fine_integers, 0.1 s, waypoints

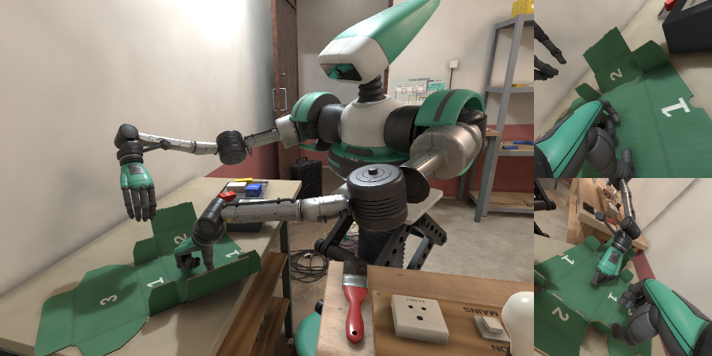R 624 -296 146, 9 2 -100, 5 100 2, 34, tips 15 23 124, 21 72 125, 4 72 125, -12 73 121, -27 78 109. L 552 -153 -1, 0 0 -100, -23 97 0, 29, tips 15 -16 107, 16 -78 107, 6 -44 74, -10 -40 66, -21 -39 60. Base. Camera 781 479 456, -56 -77 -31, -80 60 -6
62363,-29604,14561,824,30525,325,3374,1511,2318,12435,2055,7185,12541,386,7200,12513,-1224,7307,12148,-2739,7780,10921,55185,-15308,-87,-3581,31198,18,2940,1488,-1618,10690,1598,-7752,10722,611,-4364,7432,-966,-4042,6595,-2141,-3908,6000,0,0,0

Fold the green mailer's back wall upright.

63061,-29734,11805,973,30665,498,3066,1513,2436,12434,2056,6920,12542,386,6952,12511,-1224,6973,12150,-2751,7337,10924,55256,-15215,-1133,-3552,31238,-70,3098,1357,-1501,10797,1588,-7793,10849,613,-4365,7440,-974,-4057,6604,-2126,-3916,5997,-1,5,6
